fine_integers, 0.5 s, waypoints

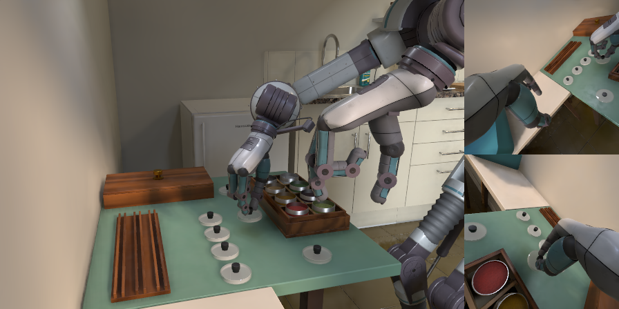R 703 73 837, 1 1 -100, 86 50 1, 1, tips 21 42 153, 24 73 155, 8 54 86. L 662 419 1003, 0 0 -100, -94 34 0, 36, tips 21 -19 153, 21 -97 155, 9 -55 92. Base. Camera 940 857 1196, -23 -93 -28, -97 25 -1
70346,7326,83707,15658,27184,173,88,2119,4219,15255,2422,7251,15464,835,5443,8616,66204,41945,100324,-17990,25722,-50,3638,2080,-1885,15343,2131,-9655,15488,888,-5471,9237,0,0,0

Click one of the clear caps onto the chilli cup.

63160,9286,88063,15556,27251,120,0,2252,5451,14895,2604,6072,15079,837,5460,8029,66158,41985,100319,-17991,25719,-48,3599,2119,-1861,15346,2062,-9668,15489,888,-5458,9151,26,10,-1
